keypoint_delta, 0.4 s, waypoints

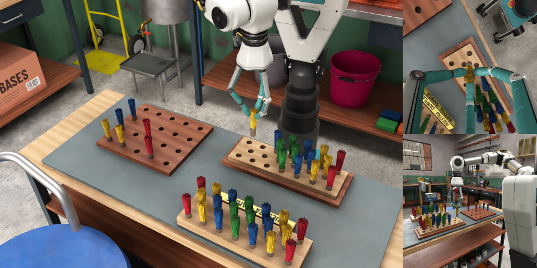R 98 656 883, 1 100 0, 100 -1 -4, 14, tips 0 -13 198, 11 6 199, -12 7 199. Base. Camera 1659, -4 63 77, 100 6 0

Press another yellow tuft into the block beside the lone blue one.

R525529494506501499497500500t500519493i474485488m525485488 B500500500
